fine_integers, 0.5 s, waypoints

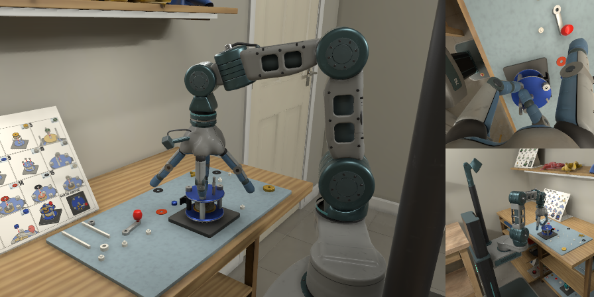R 424 -28 114, 0 0 -100, 52 -85 0, 2, tips 0 -11 156, 117 0 144, 0 10 156, -113 0 147. Base. Camera -105 641 507, 55 -77 -32, -81 -58 2
42386,-2787,11410,30229,8554,-20,177,0,-1102,15610,11712,0,14425,0,976,15556,-11254,0,14722,0,0,0

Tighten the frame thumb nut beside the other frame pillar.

42387,-2769,11412,20106,24150,-5,965,0,-1436,15746,12373,0,13774,0,1406,15804,-12334,0,13835,-1,0,-2
